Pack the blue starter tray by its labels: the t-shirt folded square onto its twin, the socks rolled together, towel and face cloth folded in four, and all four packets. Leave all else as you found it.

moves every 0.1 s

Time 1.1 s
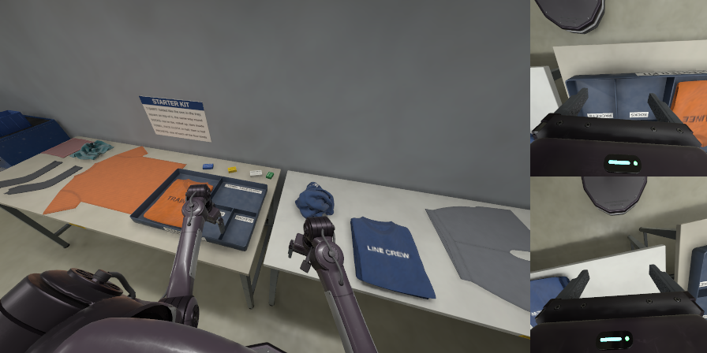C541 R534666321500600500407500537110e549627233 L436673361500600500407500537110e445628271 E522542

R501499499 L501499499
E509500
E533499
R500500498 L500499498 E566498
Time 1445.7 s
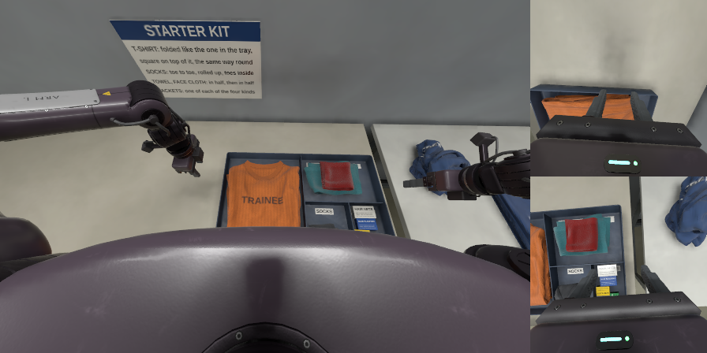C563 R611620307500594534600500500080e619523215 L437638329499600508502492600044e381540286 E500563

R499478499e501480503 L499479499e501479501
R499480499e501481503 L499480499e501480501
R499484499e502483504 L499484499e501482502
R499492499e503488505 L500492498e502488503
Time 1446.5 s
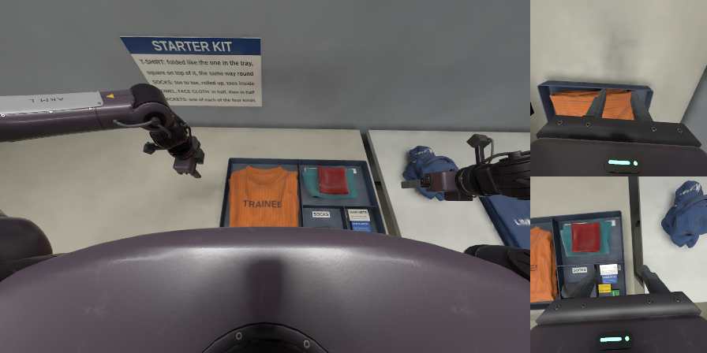C563 R610622307500594534600500500080e619524215 L437640329499600508502492600044e381541286 E500563

hold
B493500500
B480500500
L499498497 B465500500
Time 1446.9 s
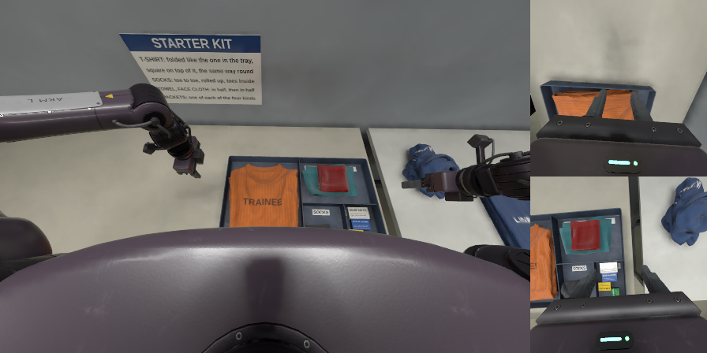C563 R610622305500594534600500500080e619523214 L437640327499600507502493600044e381540284 E500563

B453500500
B446500500
B445500500
B450500500
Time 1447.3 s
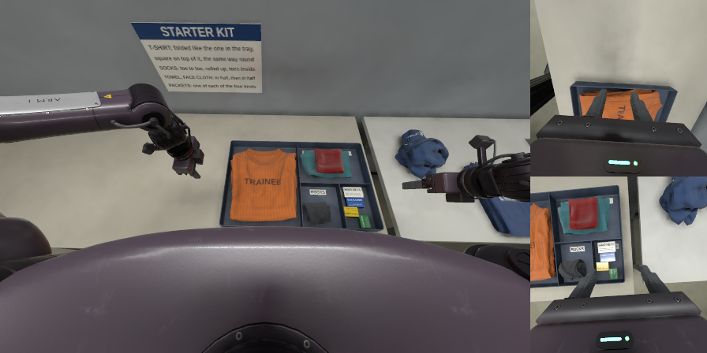C562 R611621307500594535600500500080e618523219 L437639329499600508502492600044e381541290 E500563

B461500500
B476500500
B491500500
hold
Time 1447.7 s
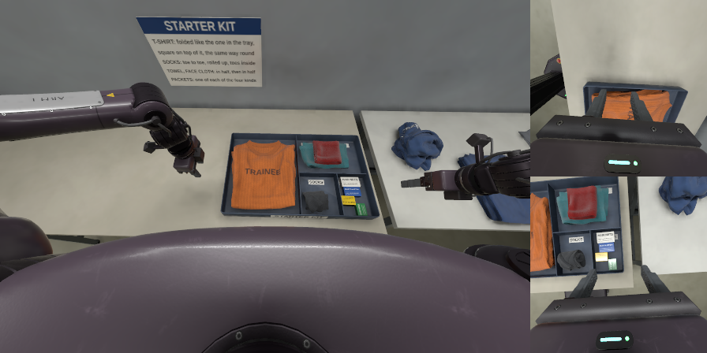C562 R611622308500594535600500500080e619524218 L437639330499600508502492600044e381541288 E500563

hold
hold
hold
hold
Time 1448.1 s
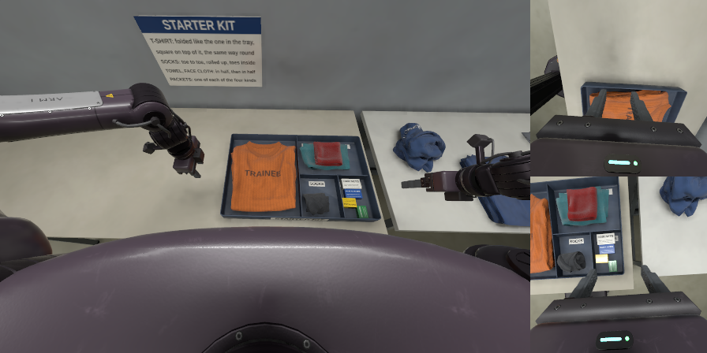C563 R610622306500594534600500500080e619524215 L437639328499600508502492600044e381540285 E500563

hold
hold
hold
hold
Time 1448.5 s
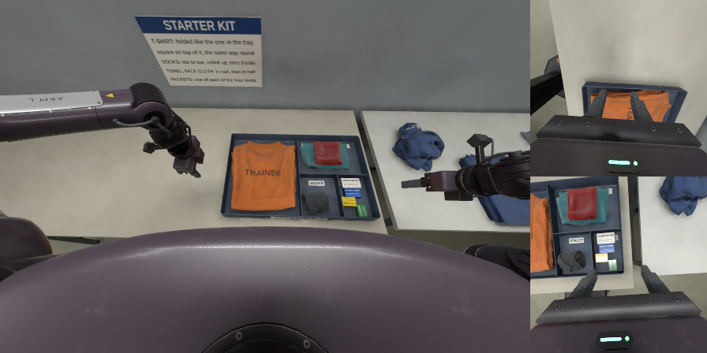C563 R611622307500594534600500500080e619524216 L437639329499600508502492600044e381541286 E500563

hold
hold
hold
hold
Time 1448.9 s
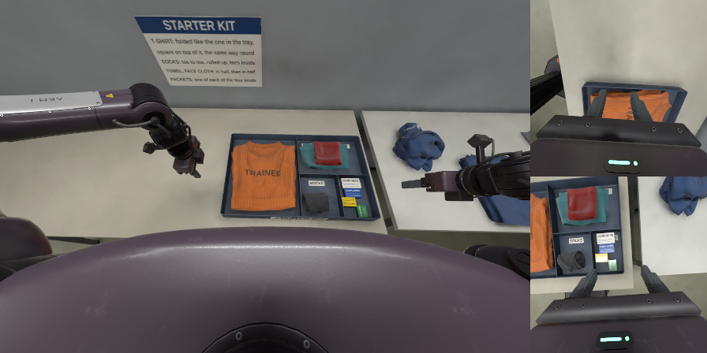C563 R611622307500594534600500500080e619524216 L437639329499600508502492600044e381541286 E500563

hold
hold
hold
hold
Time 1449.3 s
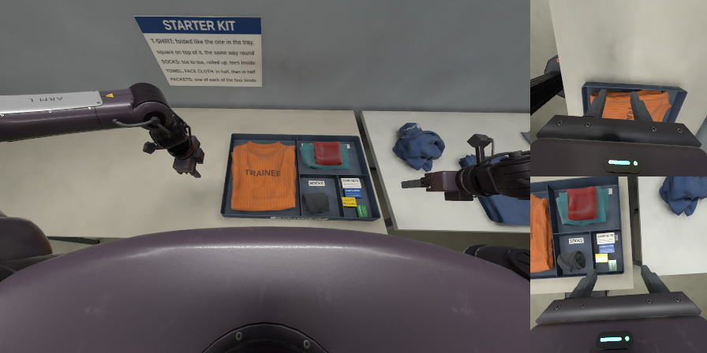C563 R611622307500594534600500500080e619524215 L437639329499600508502492600044e381540286 E500563

hold
hold
hold
hold
